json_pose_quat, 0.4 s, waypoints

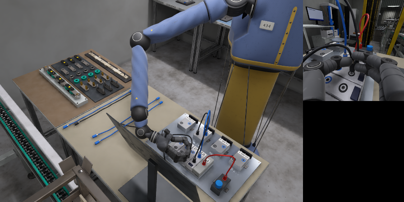R 729 -294 94, 10 99 -14, 100 -10 0, 1, tips 0 -14 159, 15 5 161, -15 13 161. Base. Camera 1529 -246 1087, -73 -23 -65, -31 95 2
{"arm": {"position": [0.729, -0.294, 0.094], "rotation": [0.441, -0.558, -0.507, -0.487], "gripper": 0.001, "thumb": [0.000, -0.014, 0.159], "index": [0.015, 0.005, 0.161], "middle": [-0.015, 0.013, 0.161]}, "base": [0.000, 0.000, 0.000]}

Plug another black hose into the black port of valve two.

{"arm": {"position": [0.727, -0.297, 0.075], "rotation": [0.438, -0.560, -0.509, -0.485], "gripper": 0.000, "thumb": [0.000, 0.002, 0.149], "index": [0.015, -0.009, 0.152], "middle": [-0.015, -0.001, 0.152]}}
